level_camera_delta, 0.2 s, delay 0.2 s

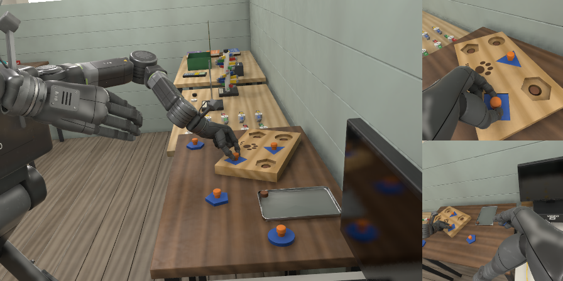R -205 203 635, 4 63 77, 100 2 -7, 96, tips 15 -12 123, 21 106 124, 4 106 125, -13 107 122, -28 104 102. L 36 506 1104, 44 85 -27, -49 -2 -87, 10, tips 16 -29 124, 17 -64 125, 6 -45 63, -10 -42 56, -22 -42 51. Camera 1377, -3 38 92, 100 8 0

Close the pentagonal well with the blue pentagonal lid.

R500500500 L493477482499501500517t500513500i499488500m500502507r500502506l500502505
